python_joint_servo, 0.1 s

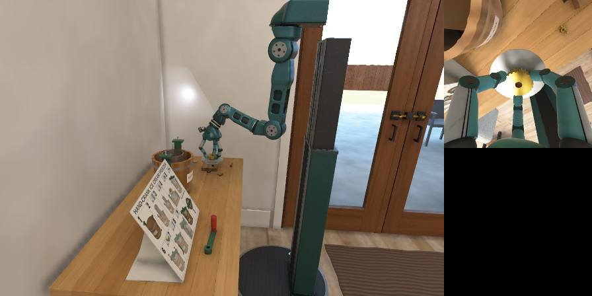R joints 20 -4 114 27 -79 137, 396 -63 207, 0 -1 -100, -91 -42 0, 46, tips 0 -31 151, 28 16 151, -27 16 151. Torso joints 813. Base. Camera 145 1222 710, 14 -93 -33, -99 -16 1
arm.servo_j([0.346, -0.078, 1.985, 0.469, -1.386, 2.396])
arm.gripper.move(0.046)
arm.move_thumb(0.000, -0.031, 0.151)
arm.move_index(0.028, 0.016, 0.151)
arm.move_middle(-0.027, 0.016, 0.151)
torso.move(0.813)
base.move(0.000, 0.000, 0.000)

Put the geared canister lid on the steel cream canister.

arm.servo_j([0.321, 0.058, 2.053, 0.497, -1.585, 2.438])
arm.gripper.move(0.031)
arm.move_thumb(0.000, -0.006, 0.140)
arm.move_index(-0.003, -0.002, 0.134)
arm.move_middle(0.002, -0.001, 0.134)
